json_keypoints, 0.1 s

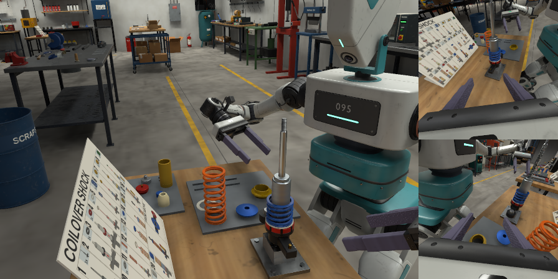R 275 -218 895, -7 89 -45, 100 8 0, 89. L 450 256 947, 8 -82 -57, -99 -10 0, 88. Base. Camera 984 513 1357, -54 -76 -37, -81 59 -4
{"right": {"points": [283.2, -324.2, 949.3, 220.8, -221.9, 894.7, 329.0, -213.3, 894.9]}, "left": {"points": [440.1, 354.2, 1015.5, 396.7, 250.5, 947.2, 503.8, 261.5, 947.3]}, "base": [0.0, 0.0, 0.000]}

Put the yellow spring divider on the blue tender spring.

{"right": {"points": [268.0, -327.9, 909.4, 203.6, -233.1, 844.5, 311.6, -222.1, 844.2]}, "left": {"points": [440.1, 354.1, 1015.3, 396.7, 250.5, 946.9, 503.8, 261.4, 947.0]}, "base": [-0.3, -0.1, 0.000]}
